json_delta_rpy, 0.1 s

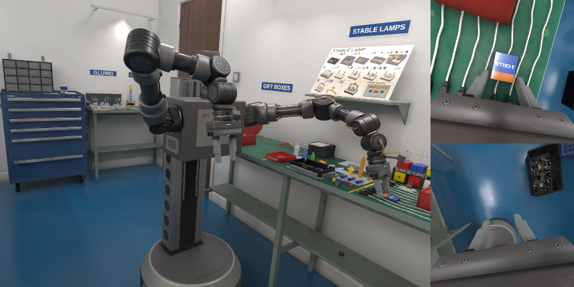R 468 -215 171, 21 0 -98, 0 -100 0, 50. L 724 417 17, 37 0 -93, 2 -100 0, 58. Base. Camera 1121 -776 418, -77 60 -23, 60 79 7

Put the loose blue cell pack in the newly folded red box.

{"left": {"grip": 0.65}}
